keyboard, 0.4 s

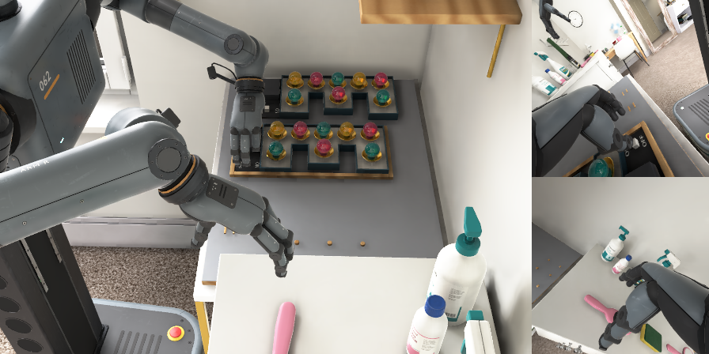R -53 689 540, -1 100 -1, 99 1 -15, 96, tips 17 -13 122, 29 106 123, 6 107 125, -18 107 121. L -79 997 1041, 0 98 -20, 5 20 98, 40, tips 17 -18 124, 26 -75 125, 6 -74 125, -13 -40 67. Camera 1850, -2 72 70, 100 3 0

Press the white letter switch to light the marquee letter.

L> a11 f22 s6 k5 x1
